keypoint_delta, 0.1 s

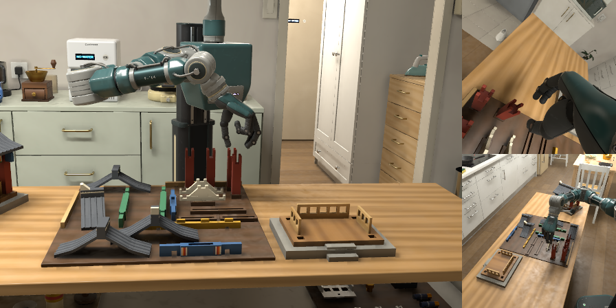R 28 310 1317, -1 100 -1, 100 1 9, 36, tips 14 21 125, 24 72 126, 7 72 125, -10 40 66, -22 39 59. Base. Camera 480, 1 25 97, 100 -3 0

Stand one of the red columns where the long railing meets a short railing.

R502508523505501500496501502t500500500r500500499l500500500 B500500500
